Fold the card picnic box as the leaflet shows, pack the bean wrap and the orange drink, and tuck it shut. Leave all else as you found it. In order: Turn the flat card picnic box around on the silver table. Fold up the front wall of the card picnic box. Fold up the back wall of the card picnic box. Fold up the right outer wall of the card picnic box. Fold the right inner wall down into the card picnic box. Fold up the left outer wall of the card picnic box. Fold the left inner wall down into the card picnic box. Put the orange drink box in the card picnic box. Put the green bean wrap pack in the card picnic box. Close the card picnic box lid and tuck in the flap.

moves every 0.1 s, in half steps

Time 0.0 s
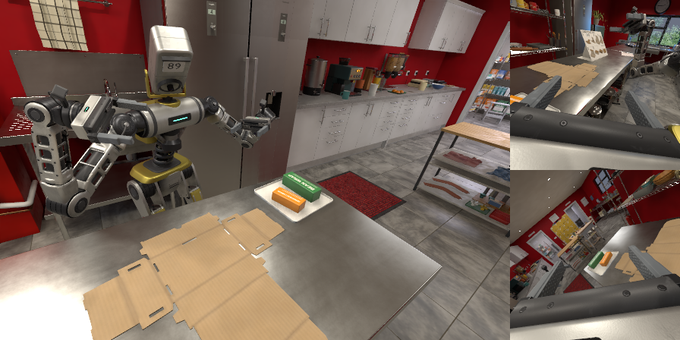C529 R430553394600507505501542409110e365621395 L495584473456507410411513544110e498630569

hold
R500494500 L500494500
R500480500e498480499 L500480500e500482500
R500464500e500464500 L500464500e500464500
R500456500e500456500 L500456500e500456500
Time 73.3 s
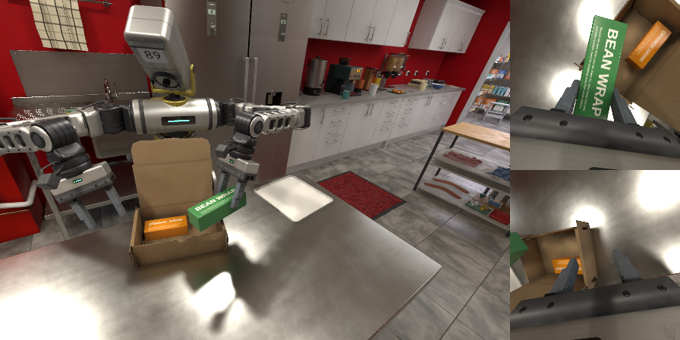C529 R419603358537592487413530462060e333571391 L484601379476593471434507575051e540559453

L404498457504562512500
L409498463504558512500
L441498480502536508500
hold
L500498500
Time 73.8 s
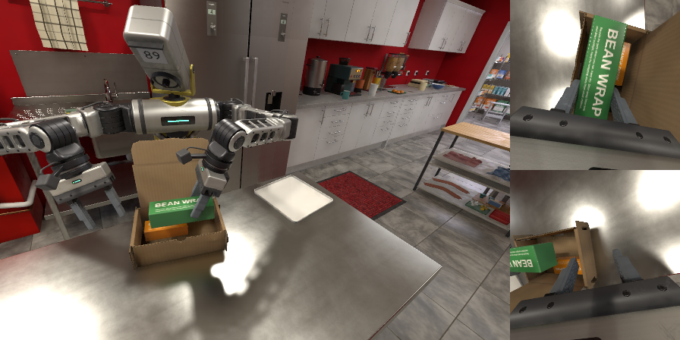C529 R419603358537592487413530462060e333571391 L466601371460591486468500595051e528563438

hold
L500506500
L500534500
L503564499
L502574501
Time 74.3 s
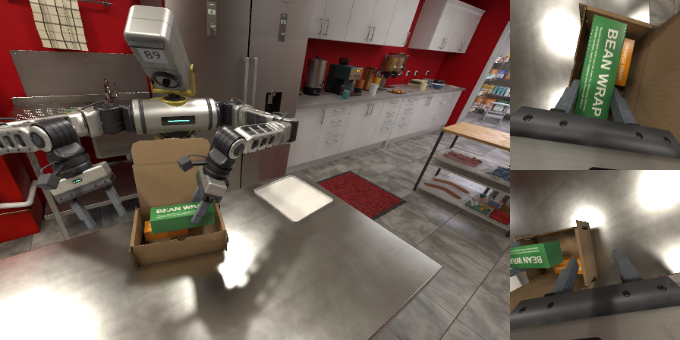C529 R419603358537592487413530462060e333571391 L466608371460591486467501595051e528566439

L502564501
L500552500
L500544500
L500536500
L500530500
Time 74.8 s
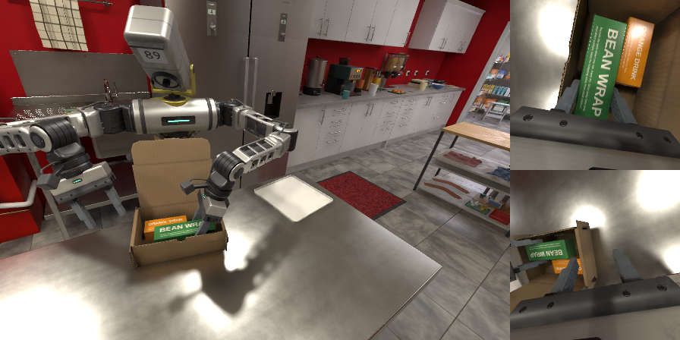C529 R419603358537592487413530462060e333571391 L467622371460591486467501595051e529573439

L499520502
hold
hold
L499500502500500500514
L499500504500500500510
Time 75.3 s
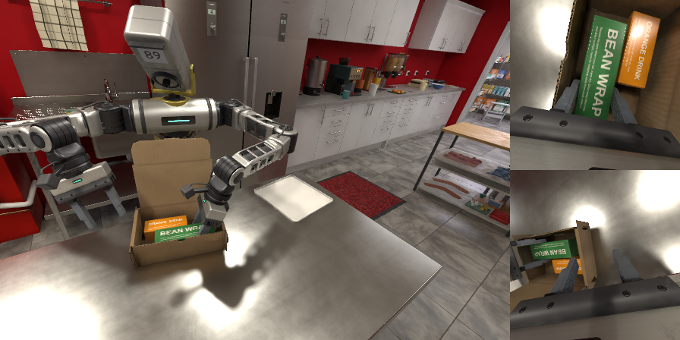C529 R419603358537592487413530462060e333571391 L466624371460591486467501594065e529575439

L499500504
L501492503
L500448500
L501402498501500503500e502448504
L509386501497500512500
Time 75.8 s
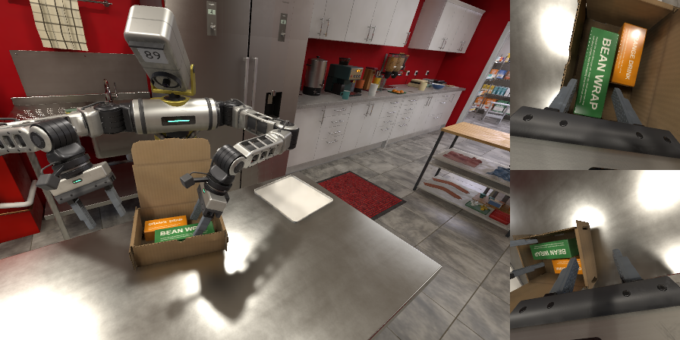C529 R419603358537592487413530462060e333571391 L466614372459590485467500594061e529569439

L520400506491498525500
L534422513484496545500
L544436520478494562500
L544442527477494571500
L537442534475496573500
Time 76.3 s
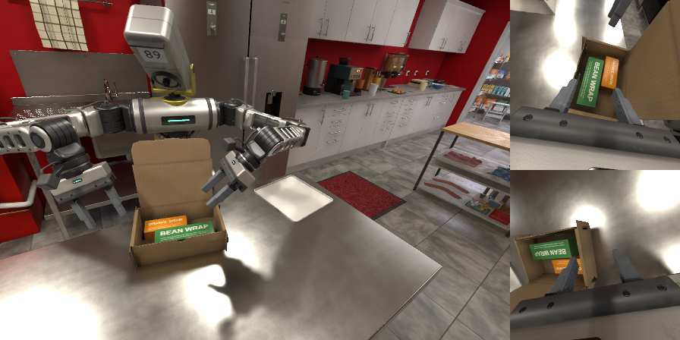C529 R419603358537592487413530462060e333571391 L475592376427562471463500593061e543576456

L527444542474498572500
L522444551475500570500
L513444559475502570500
L505446568472504570500
L497448577472506570500
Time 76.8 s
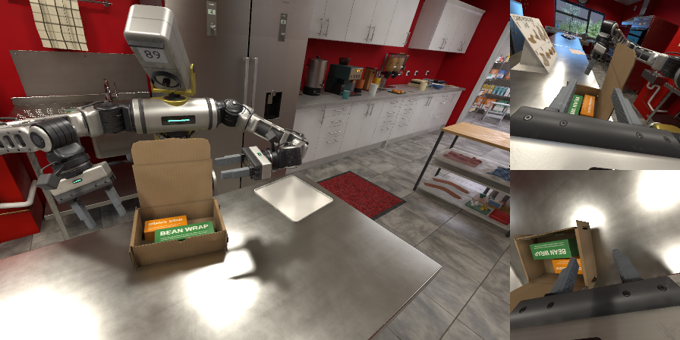C529 R419603358537592487413530462060e333571391 L480577390407499464464499593061e548597478

L495452576473506566500
L495470550483504544500e481554535
L498488518
L499498502
hold
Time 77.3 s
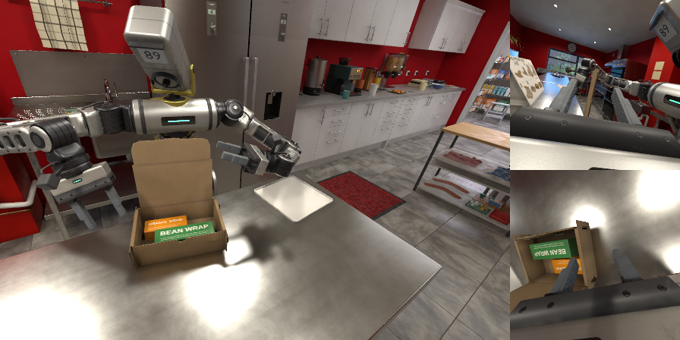C529 R419603358537592487413530462060e333571391 L479570401411466469467500594061e545608486

hold
hold
R500500500500500500460 L472502491500500500479
R500500500500500500460 L445502485
R500500500500500500460 L436498481
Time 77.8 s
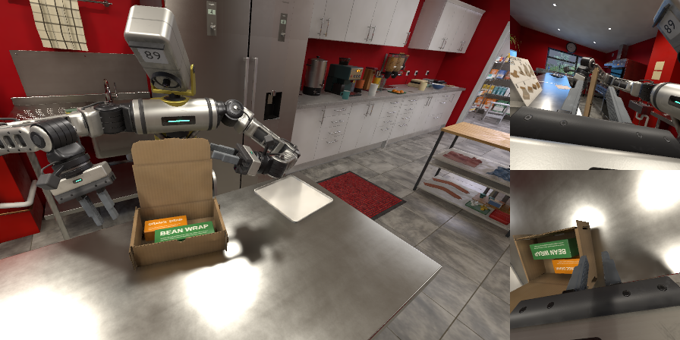C529 R419603358537592487413530462024e333571391 L474571399411466469467500594040e543609483

R500500500500500500476 L446500483
L468500491
hold
L500500500500500500500
hold
L501500498500500500460
